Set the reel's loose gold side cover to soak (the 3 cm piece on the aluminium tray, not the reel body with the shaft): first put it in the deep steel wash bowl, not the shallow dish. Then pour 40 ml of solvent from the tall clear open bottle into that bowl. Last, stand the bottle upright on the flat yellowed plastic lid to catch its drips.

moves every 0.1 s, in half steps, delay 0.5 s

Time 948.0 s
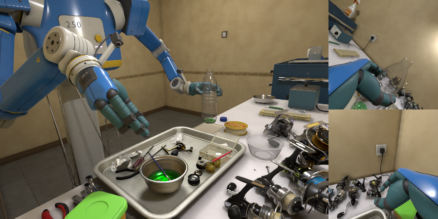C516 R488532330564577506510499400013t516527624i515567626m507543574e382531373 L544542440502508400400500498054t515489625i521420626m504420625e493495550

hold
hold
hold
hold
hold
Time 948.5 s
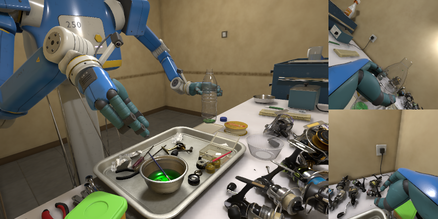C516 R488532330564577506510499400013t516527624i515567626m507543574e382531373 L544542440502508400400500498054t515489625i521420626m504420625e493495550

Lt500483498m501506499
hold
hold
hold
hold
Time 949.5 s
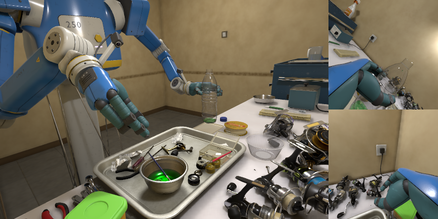C516 R488532330564577506510499400013t516527624i515567626m507543574e382531373 L544542440502508400400500498054t514489624i521420626m505420625e493495550

hold
hold
hold
hold
hold
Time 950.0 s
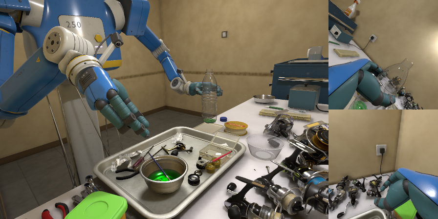C516 R488532330564577506510499400013t516527624i515567626m507543574e382531373 L544542440502508400400500498054t514489624i521420626m505420625e493495550

hold
hold
hold
hold
hold
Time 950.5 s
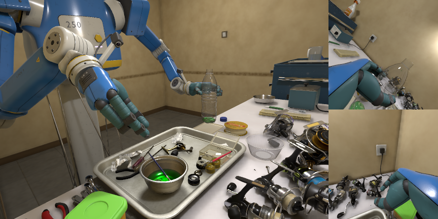C516 R488532330564577506510499400013t516527624i515567626m507543574e382531373 L544542440502508400400500498054t515490624i521421625m505420625e493495550

hold
hold
hold
hold
Lt503482498m499506499
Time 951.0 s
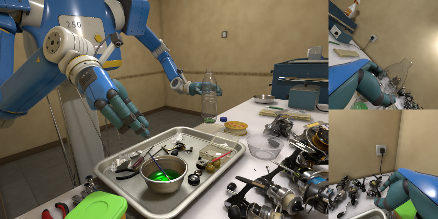C516 R488532330564577506510499400013t516527624i515567626m507543574e382531373 L544542440502508400400500498054t515490624i521421625m505420625e493495550

hold
hold
hold
hold
L498504499t500482498m501505499
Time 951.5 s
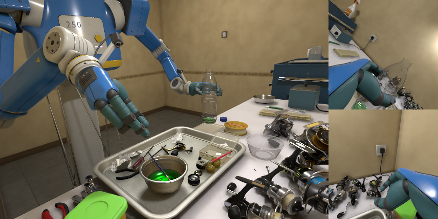C516 R488532330564577506510499400013t516527624i515567626m507543574e382531373 L544542440502508400400500498054t515490624i521421625m504420625e493495550

L498512499500502500500
L500522500
L500526500
L498526499502500499500
L498520499
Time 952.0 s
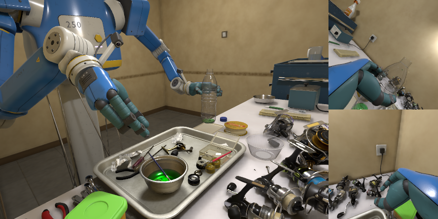C516 R488532330564577506510499400013t516527624i515567626m507543574e382531373 L544542440502508400400500498054t517490625i520421625m504421625e493495550

L498512501
L498506501
hold
hold
hold
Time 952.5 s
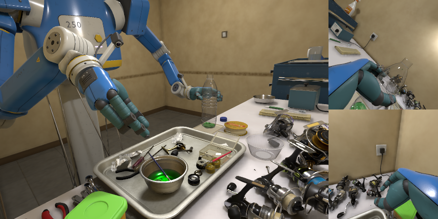C516 R489532330564577506510499400013t516527624i515567626m507543574e382531373 L544548440501509400400500499054t516490624i520421625m504420625e494498548

L498500501500500500500
hold
hold
Lt499482498i500511499
hold
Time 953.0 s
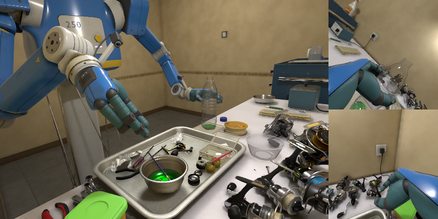C516 R488532330564577506510499400013t516527624i515567626m507543574e382531373 L544549440501509400400500499054t516490625i521421625m504421625e494499547

hold
hold
hold
hold
hold
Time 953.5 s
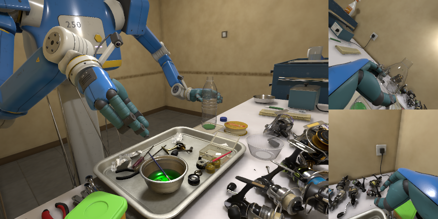C516 R488532330564577506510499400013t516527624i515567626m507543574e382531373 L544549440501508400400500499054t516490625i521421625m504420625e494499547

Lt499485498i500510498m500504499
Lt499494500i500504500m500502500
Lt500501500i500499500m500499500
Lt500502500i500497500m500497500
Lt500504500i500495500m500495500
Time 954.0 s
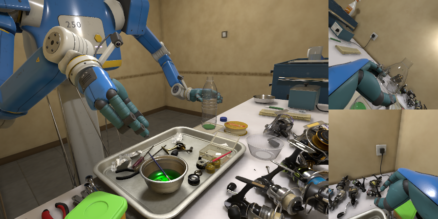C516 R488532330564577506510499400013t516527624i515567626m507543574e382531373 L544549440501508400400500499054t516490625i521421626m504420625e494499547

Lt499513500i500485500m500485500
Lt499516500i499482500m500484500
Lt499509500i499488500
hold
Lt500498500i500501500
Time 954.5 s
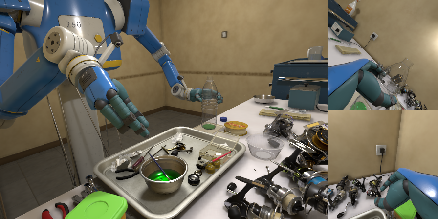C516 R488532330564577506510499400013t516527624i515567626m507543574e382531373 L544549440501509400400500499060t517493624i522418625m505418625e494499547

hold
L498496507
L496496516
L496494535
L497492553
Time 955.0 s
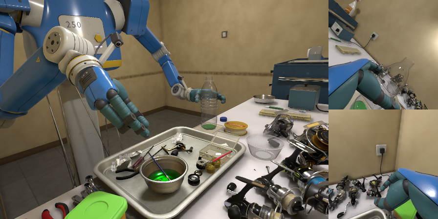C516 R488532330564577506510499400013t516527624i515567626m507543574e382531373 L544549440501509400400500499090t515506625i521401626m504402625e494499547

L497488572
L497484585
L497480587e509432524
L498478582
L498480561
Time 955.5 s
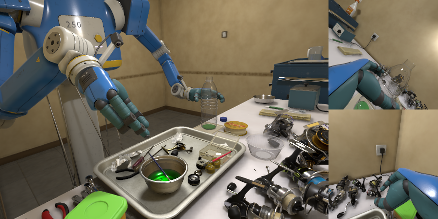C516 R488532329564577506510499400013t516527624i515567626m507543574e382531373 L544549444501509400400500499088t515505624i521402626m504401625e494497549

L496484543
L496488520
L498494507
L498496501
hold
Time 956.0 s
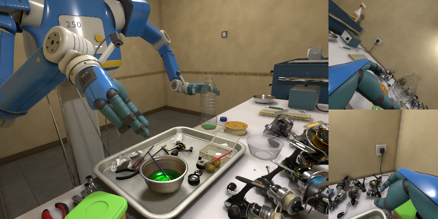C516 R488532330564577506510499400013t516527624i515567626m507543574e382531373 L544546464501509400400500499088t515505624i521402626m504401625e495482555

hold
hold
hold
hold
hold
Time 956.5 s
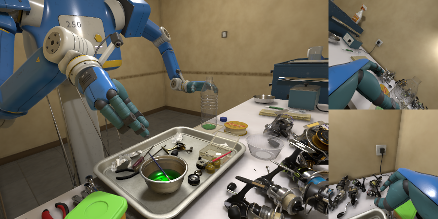C516 R488532329564577506510499400013t516527624i515567626m507543574e382531373 L544544467501509400400500499088t515505624i521402626m504401625e495477556

hold
hold
hold
hold
hold
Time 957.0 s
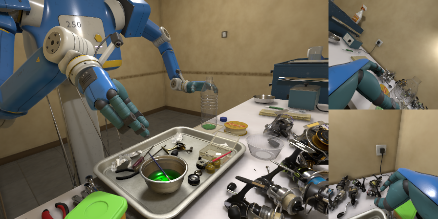C516 R488532330564577506510499400013t516527624i515567626m507543574e382531373 L544544467501509400400500499088t515505624i521402626m504401625e495477556

hold
hold
hold
hold
hold
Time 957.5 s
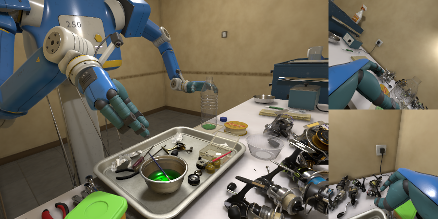C516 R488532330564577506510499400013t516527624i515567626m507543574e382531373 L544544467501509400400500499088t515505624i521402626m504401625e495477556

hold
hold
hold
hold
hold
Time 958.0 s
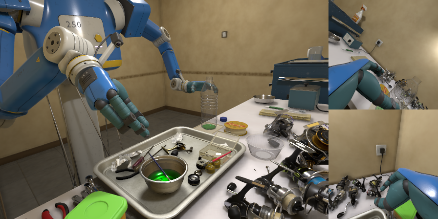C516 R488532330564577506510499400013t516527624i515567626m507543574e382531373 L544544467501509400400500499088t515505624i521402626m504401625e495477556

done
